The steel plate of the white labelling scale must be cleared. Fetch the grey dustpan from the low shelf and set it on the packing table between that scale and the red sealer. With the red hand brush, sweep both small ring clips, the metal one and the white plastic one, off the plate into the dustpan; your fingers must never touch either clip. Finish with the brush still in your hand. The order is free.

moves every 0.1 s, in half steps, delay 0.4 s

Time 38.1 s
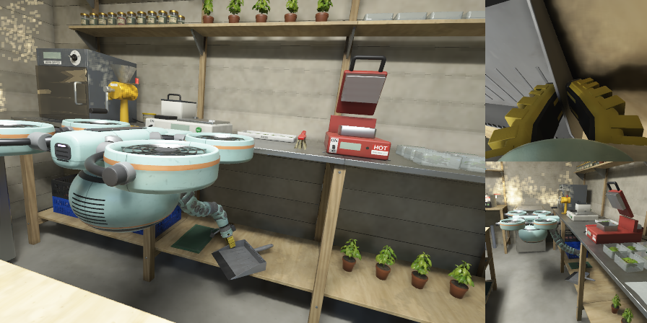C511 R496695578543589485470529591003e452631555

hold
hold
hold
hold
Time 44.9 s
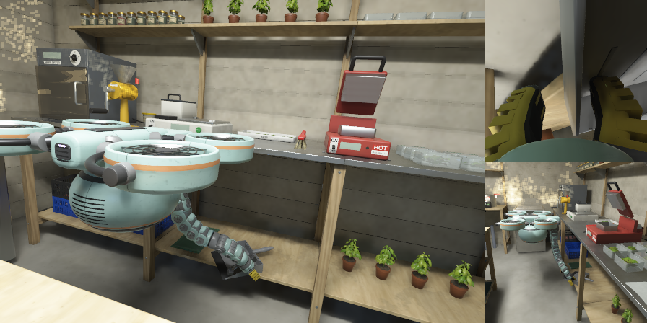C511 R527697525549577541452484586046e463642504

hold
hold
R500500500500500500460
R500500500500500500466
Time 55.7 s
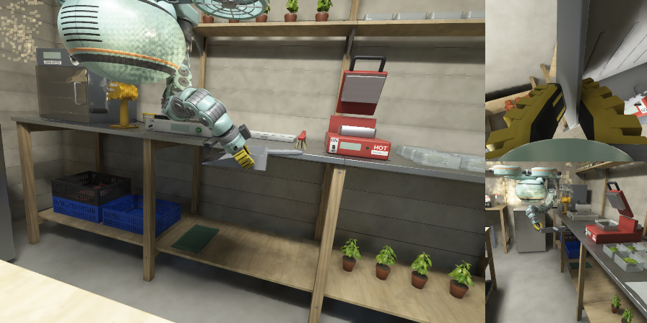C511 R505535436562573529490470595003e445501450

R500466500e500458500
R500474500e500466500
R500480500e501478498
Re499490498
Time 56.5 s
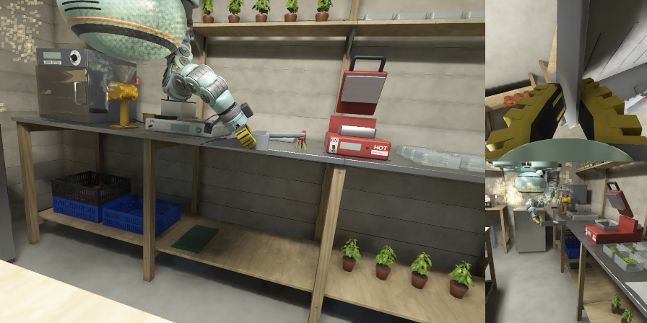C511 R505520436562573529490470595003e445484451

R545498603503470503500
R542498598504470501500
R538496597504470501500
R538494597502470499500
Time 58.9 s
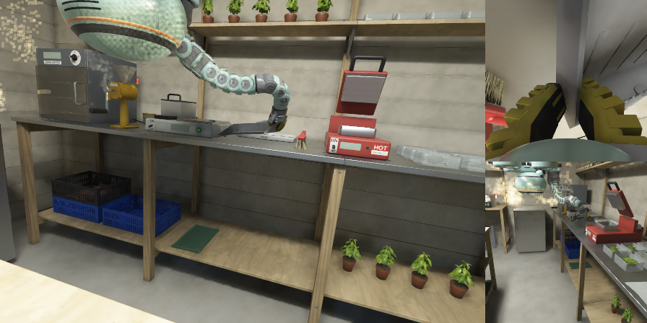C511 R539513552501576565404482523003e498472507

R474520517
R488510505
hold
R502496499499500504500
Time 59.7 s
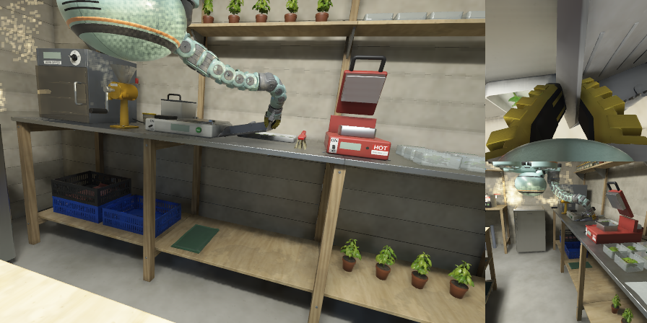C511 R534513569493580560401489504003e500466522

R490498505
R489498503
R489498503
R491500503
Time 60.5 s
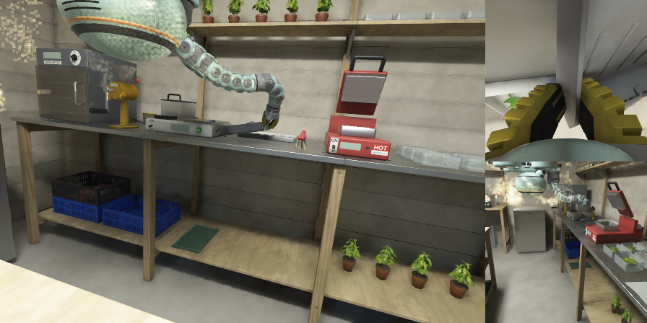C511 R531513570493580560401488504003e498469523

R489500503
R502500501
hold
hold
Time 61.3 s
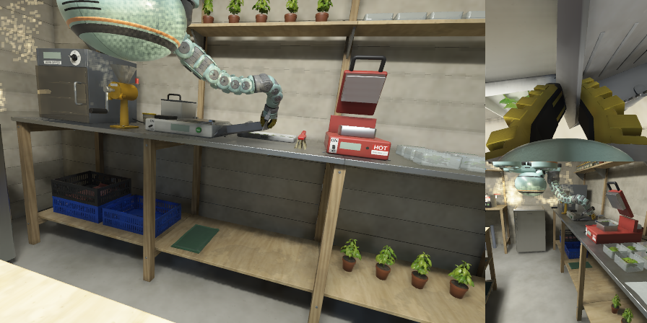C511 R529513571493580560401488504003e496471523

R502520499
R503528497499502504500
R505532497499506502500
R505536497501510502500
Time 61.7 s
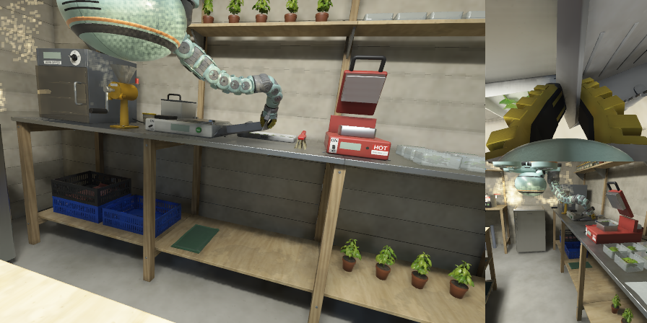C511 R529513571493580560401488504003e495471523

R502540499501512502500
R502542499501514502500
R500540500501512504500
R502524501
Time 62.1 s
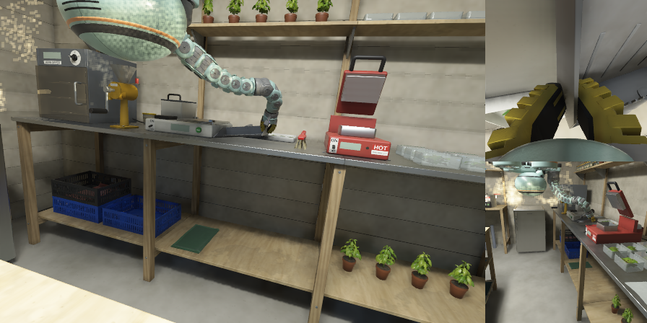C511 R530520571493580560401486507002e496472523

R500508500500502500500
hold
hold
R500500500501500498525
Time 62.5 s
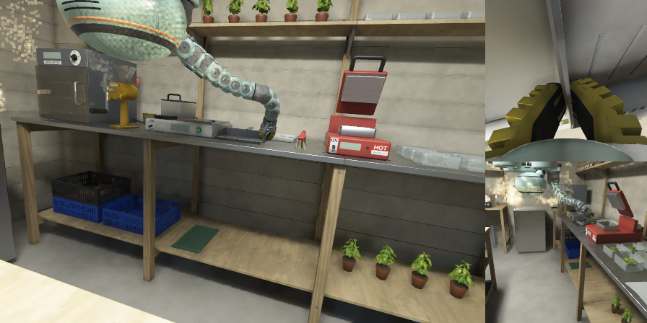C511 R530529570496579561403483516002e496475523

hold
hold
hold
hold
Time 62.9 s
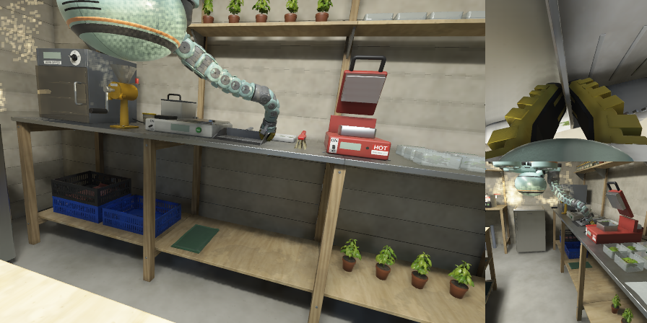C511 R530529571497579561403484516002e496475523

hold
hold
hold
hold
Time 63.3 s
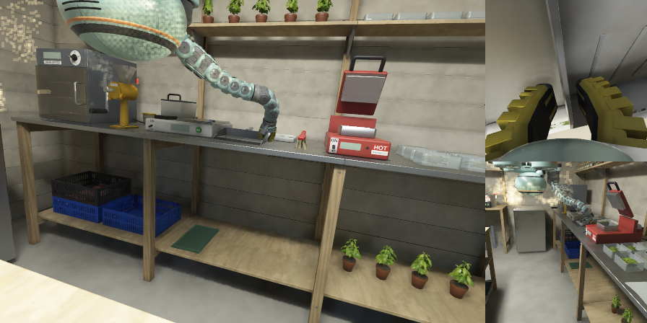C511 R530529571497579561403484516027e495476523

hold
hold
hold
hold
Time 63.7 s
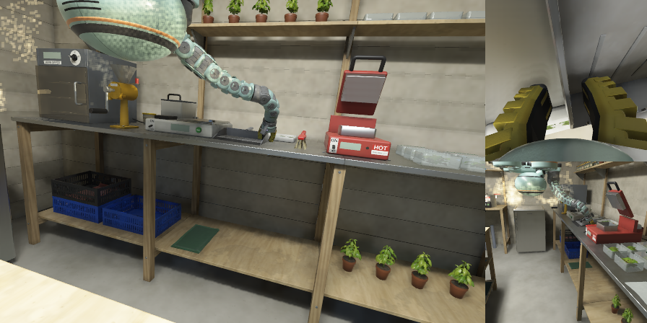C511 R530529571497579561403484516033e495476523

R501500502
hold
hold
hold
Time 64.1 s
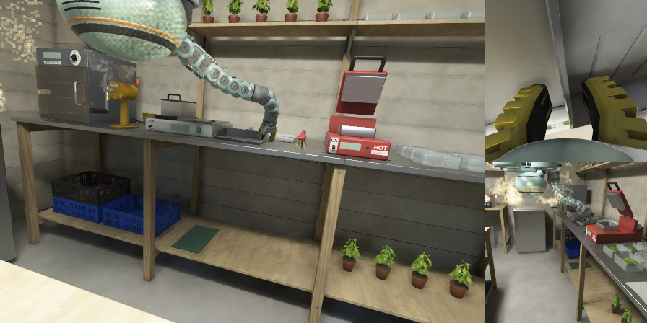C511 R530529571497579561403484516033e495476523

R501474490
R501446482
R505436476498500499528
R519434470496504493500
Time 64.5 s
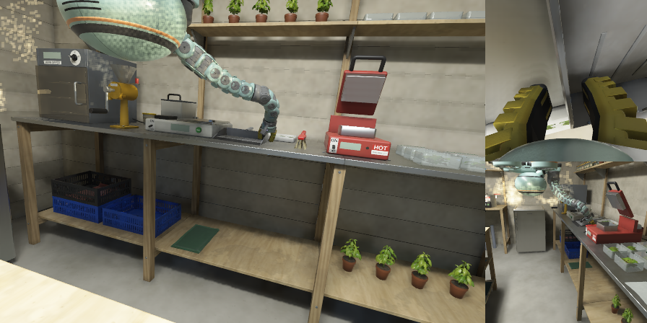C511 R530529571497579561403484516033e496475523

R542428458495506482500
R560440453493508473500
R571460452490510470500
R574472455491510466500
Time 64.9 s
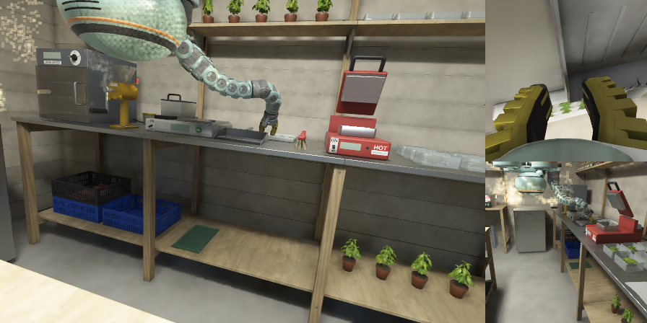C511 R531518567499580561402486517033e494476521

R576478456492510464500
R574484453489512466500
R576486456489512466500
R576490454489512466500
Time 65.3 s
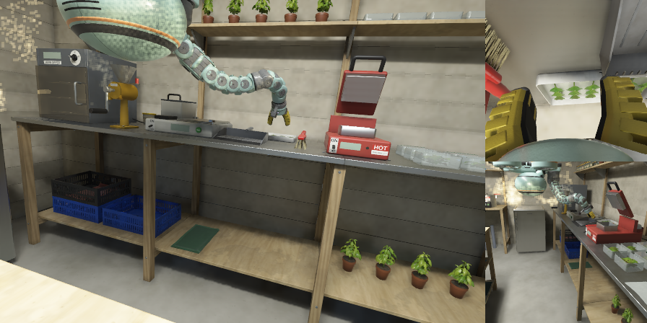C511 R545507557519581555403507524062e495471517

R574490455489512466500
R549494469493508475500
hold
hold
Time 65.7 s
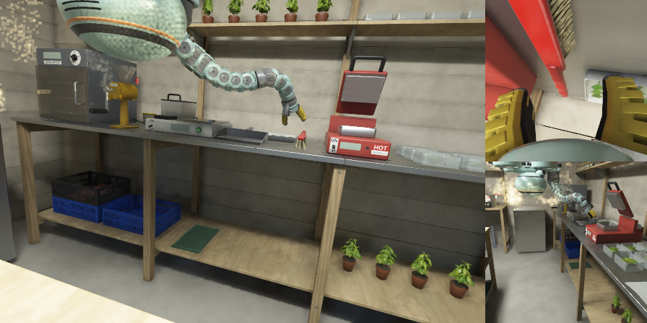C511 R562504547544576547410533530063e498468514

hold
hold
R500500500
R500504500
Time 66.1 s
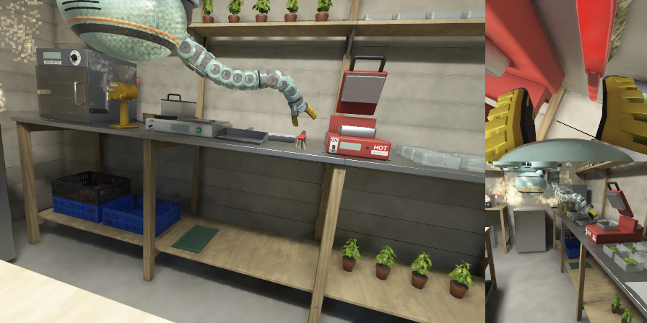C511 R571502542557571542418547532063e500467513

R500514500e500514500
R500532500e500532500
R499546498e500544500
R500550500e500546500
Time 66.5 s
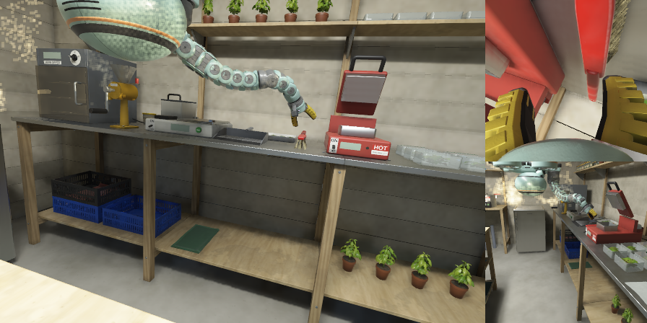C511 R570502542557571542418547533063e500467513

R499548502e500544500
R499538502e500540500
R500524500e500534500
hold
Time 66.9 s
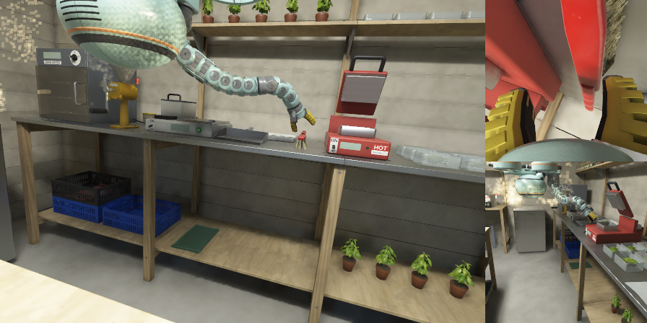C511 R570510542557571542418547533063e500473513

hold
hold
hold
hold
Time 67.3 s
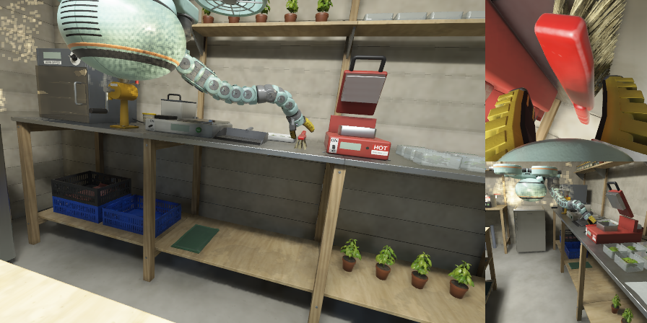C511 R570518542557571542418547533063e500482513

R504516501500498500500
R509530505500496500500
R510534507500496500500
R510528509501496498500
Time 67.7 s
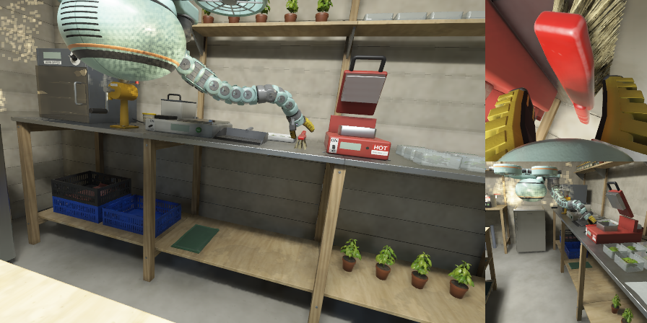C511 R570517542557571542418547533063e500482513

R505518504
hold
hold
R502498501500500500460
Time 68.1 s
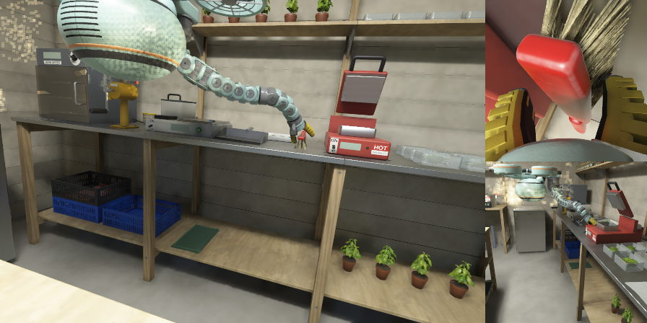C511 R572523544556571544417547531063e502481514

R500500500500500500460
R501500498500500500460
R500500500
R502498501500500500460
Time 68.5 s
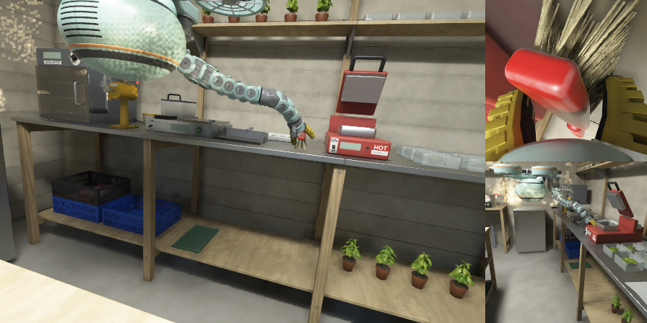C511 R572525544556570544417547530063e503480514

R500500500500500500460
R501500498500500500460
R500500500500500500461
hold
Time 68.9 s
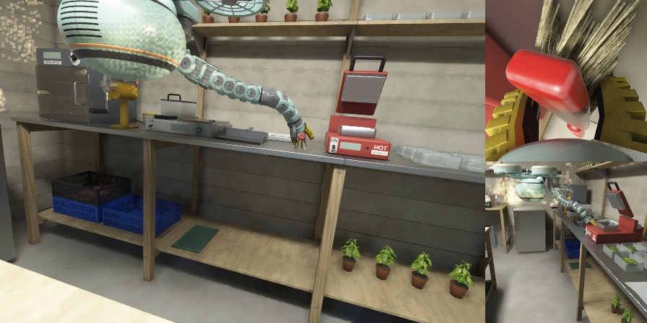C511 R572525544556570544417547530051e503480514

hold
hold
R502492501e500492500
R502482501e500482500
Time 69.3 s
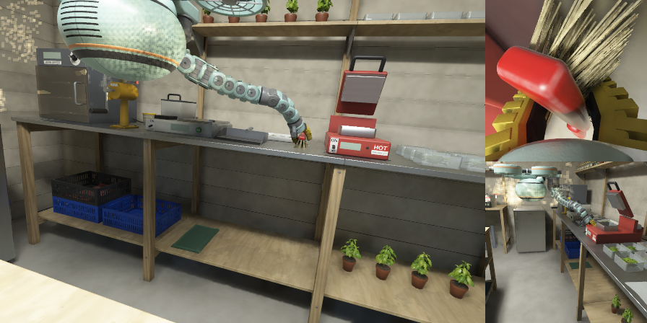C511 R572525544555571544417547530034e504479514

R502470501e500470500
R500460500e498464499
R500450500e498460499
R500446500e498460499
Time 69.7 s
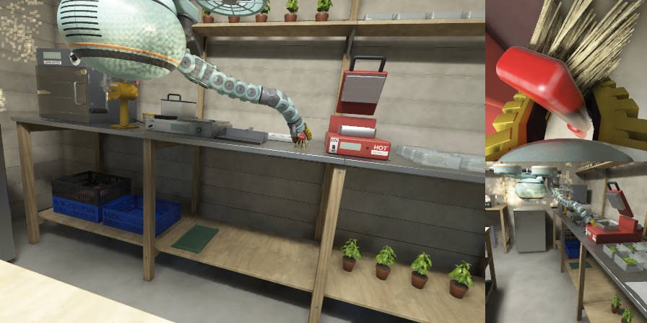C511 R572524544556571544417547530033e504479514

R500450500e498460499
R499456502e500458500
R499458502e500458500
R500458500e500458500
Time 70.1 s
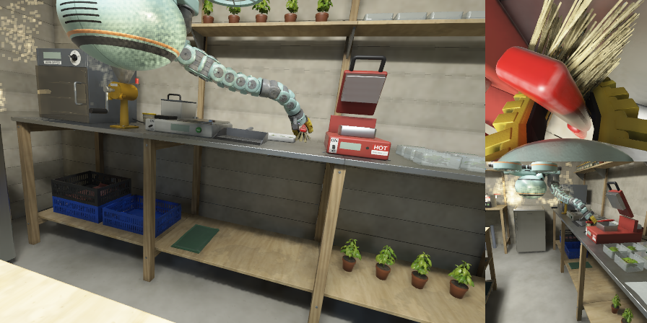C511 R572515544556570544417547530033e503471514

R500458500e500458500
R500456500e500458500
R502456501e500458500
R500456500e500460500
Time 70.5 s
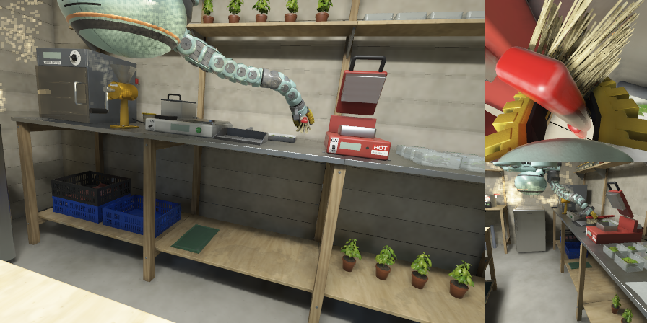C511 R572505544556571544417547530033e503462514

R501458498e501460498
R500460500e501460498
R500458500e501460498
R500456500e500458500
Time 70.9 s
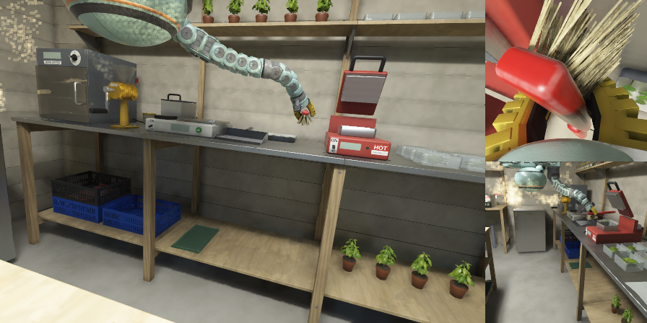C511 R572496544556571544417547530033e503453514

R502456501e500458500
R501460502e500460500
R500466500e501462498
R500474500e502462499
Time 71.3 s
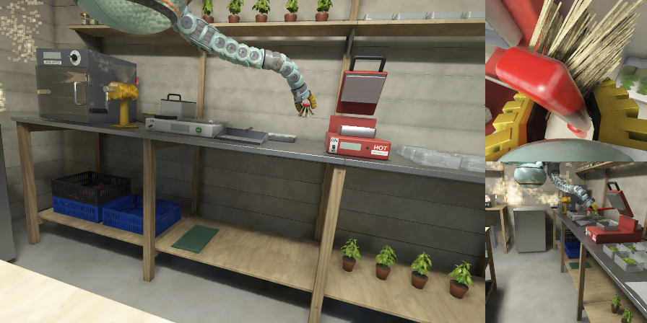C511 R572487544556571544417547530033e503444514

R500484500e502476501
Re500494500
hold
hold
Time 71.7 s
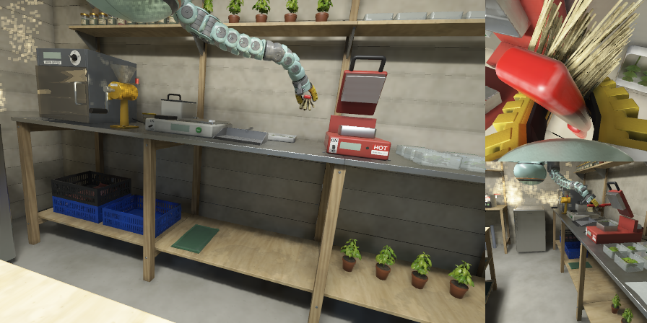C511 R572479544556571544417547530033e503435514

R502496501
hold
R494496500
R481492501499500504500
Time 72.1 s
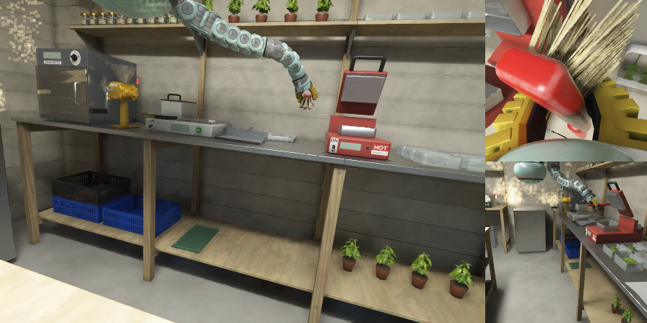C511 R572478544556571544417547530033e504432514

R468492501498500506500
R466492500496500505500
R466492500496498505500
R468490501498498506500
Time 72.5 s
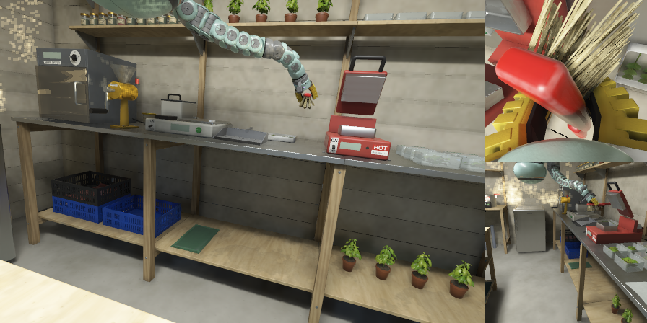C511 R571477544555571544417547530033e503433514

R466490500498498506500
R447486503497498510500
R426482503494498513500e464500473
R412482503494498515500e458492458
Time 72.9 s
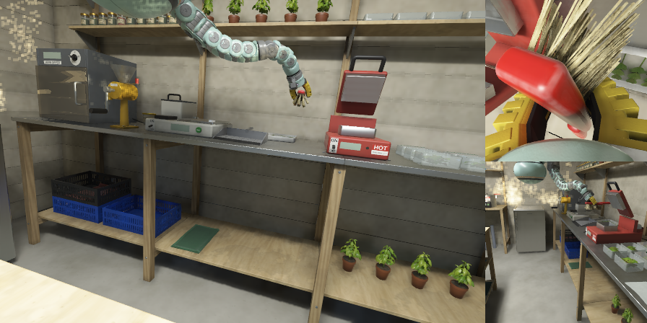C511 R564475544553574542415545528033e497439514

R391472503489496516500e453478446
R372476510488492519500e457478450
R374490510487494521500e463488464
R386494504490496520500e469490470
